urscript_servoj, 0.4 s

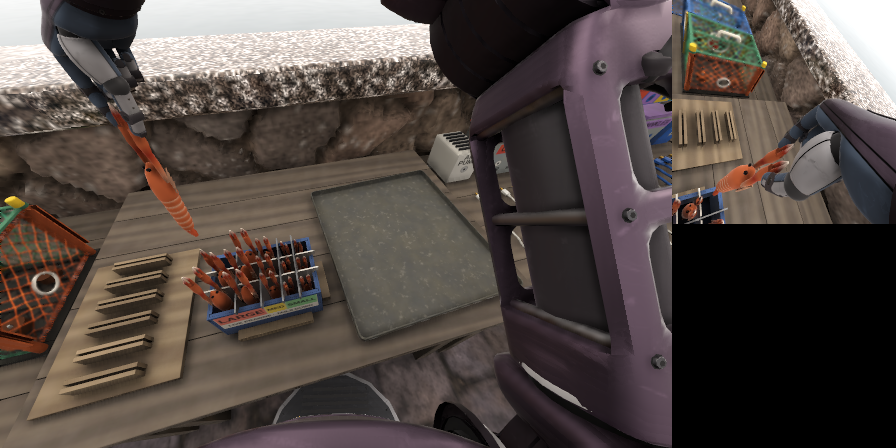R joints 130 -3 -86 75 118 -65 27, 385 229 401, -9 5 -99, 52 86 0, 17, tips 13 19 104, 13 60 105, 5 38 54, -8 35 49, -18 34 44. Torso joints 636. Base. Head -1 50. Camera 128 -2 521, 64 -2 -77, -3 -100 0
servoj([2.2628, -0.0519, -1.5096, 1.3026, 2.0544, -1.1270, 0.4731])
rq_move(201)
set_thumb([0.013, 0.019, 0.104])
set_index([0.013, 0.060, 0.105])
set_middle([0.005, 0.038, 0.054])
set_ring([-0.008, 0.035, 0.049])
set_little([-0.018, 0.034, 0.044])
set_torso([0.636])
set_base([0.000, 0.000, 0.0000])
set_head([-0.0258, 0.8723])

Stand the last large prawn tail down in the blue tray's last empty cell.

servoj([2.2325, -0.0372, -1.4933, 1.2974, 2.0770, -1.1227, 0.4729])
rq_move(249)
set_thumb([0.014, 0.028, 0.103])
set_index([0.014, 0.053, 0.104])
set_middle([0.005, 0.037, 0.054])
set_ring([-0.008, 0.034, 0.049])
set_base([0.000, 0.000, 0.0003])
